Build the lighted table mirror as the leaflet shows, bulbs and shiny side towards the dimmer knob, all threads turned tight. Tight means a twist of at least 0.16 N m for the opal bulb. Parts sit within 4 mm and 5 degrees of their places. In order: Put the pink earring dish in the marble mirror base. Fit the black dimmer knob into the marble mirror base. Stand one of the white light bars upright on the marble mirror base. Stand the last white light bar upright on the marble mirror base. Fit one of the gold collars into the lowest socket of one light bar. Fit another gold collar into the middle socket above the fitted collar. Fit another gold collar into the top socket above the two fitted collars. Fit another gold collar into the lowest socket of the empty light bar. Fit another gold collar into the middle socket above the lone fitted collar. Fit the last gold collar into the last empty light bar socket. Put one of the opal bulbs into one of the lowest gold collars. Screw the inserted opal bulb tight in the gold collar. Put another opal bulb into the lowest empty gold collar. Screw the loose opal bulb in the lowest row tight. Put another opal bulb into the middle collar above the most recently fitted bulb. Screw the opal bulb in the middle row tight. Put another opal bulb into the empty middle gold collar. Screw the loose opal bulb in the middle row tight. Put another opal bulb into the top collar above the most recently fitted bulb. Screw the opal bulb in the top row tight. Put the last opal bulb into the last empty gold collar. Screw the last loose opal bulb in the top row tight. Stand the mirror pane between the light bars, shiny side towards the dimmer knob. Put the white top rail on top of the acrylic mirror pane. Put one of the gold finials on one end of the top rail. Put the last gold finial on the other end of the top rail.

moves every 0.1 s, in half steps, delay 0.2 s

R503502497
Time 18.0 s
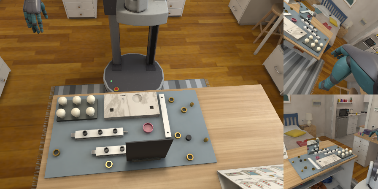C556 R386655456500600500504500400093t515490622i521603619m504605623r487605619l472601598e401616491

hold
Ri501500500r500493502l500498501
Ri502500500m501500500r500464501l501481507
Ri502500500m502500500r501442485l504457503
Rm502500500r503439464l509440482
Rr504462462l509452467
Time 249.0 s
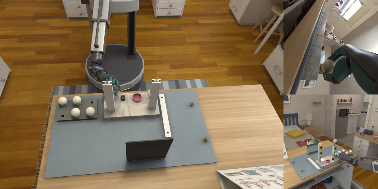C556 R469719398502500400582443502037t514517622i524569623m506569623r492529571l484530561e444726467

R497502497510502396500i498488498r500500496l500500498
R497502497510502396500
R497502497510502394500
R497504497509502395500r500500497
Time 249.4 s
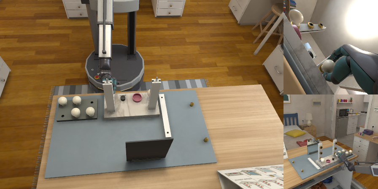C556 R468719398504506400519402495037t515517622i524569623m506569623r492528567l483530557e457734468

R497506497510502396500
R497506497511500395500
R497506497511500395500
R497506497511502395500
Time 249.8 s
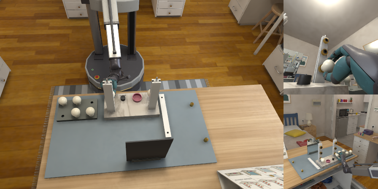C556 R468719398510508401444418487037t515517622i524569623m505569622r492528565l483531556e472730469

R497506497511502395500
R499506499512502401500
R499506499512500406500
R500504497509500423500
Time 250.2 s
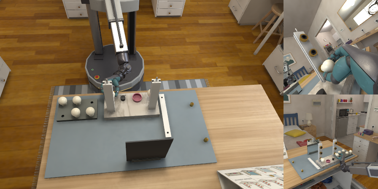C556 R467720398516506401403482483037t516517622i524569623m505568622r492528565l483531556e480717470

R499504499507502446500t501524493
R499504499505500472500
hold
hold
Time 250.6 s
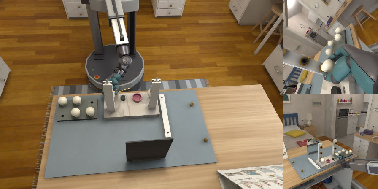C556 R468720398518503402407532484037t515517622i524569623m505569623r492528565l483531556e479707471

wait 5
R497504500t501512498i499494499m500495499r500500499
Rt499500500i500501500m500501500r500500501
Rt500499500r499500500
R499502499500500503500r500500499
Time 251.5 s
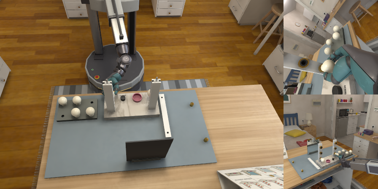C556 R468720398518503402407534484038t514516622i524570623m505569623r492528565l483531556e479707471

R499502501498500520500t500500499i500501500m500501500r500500499
R497502506495500540500t500499500
R497502511493500565500t500495500i500505500m500505500r500500501l500500501
R496500516491500585500i500509500m500509500r500500503l500500506
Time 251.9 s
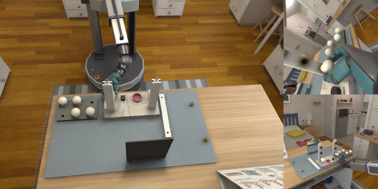C556 R467720399518504402403519483041t514515622i524571623m505571623r492528565l483531556e480710471

R498500514490500598500t501498500m501508500r499502506l500499507
R500500511489500602500t501502500r499502506l499501509
R503502506489500602500t501504500r500501505l500501505
R503502500489498602500r500500504l500501503
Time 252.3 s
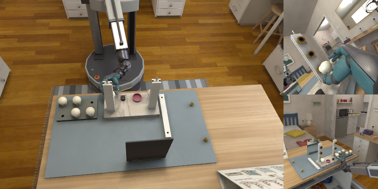C556 R467719402513509401414451484053t515512622i524580623m506580623r491530572l483530563e477724474

R503504497489498605500t500502500r500501503l500501502
R500506497489498605500r500501503l500501502
R500504497489498605500l500501505
R501506499490498604500l500501504
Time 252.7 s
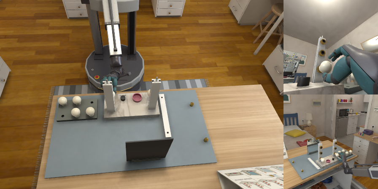C556 R468719402507508401475404490051t515514622i524580623m506580623r492531576l482531567e464733472

R500506500489498602500
R499506499489498602500
R497506497490498604500
R498506496491498605500
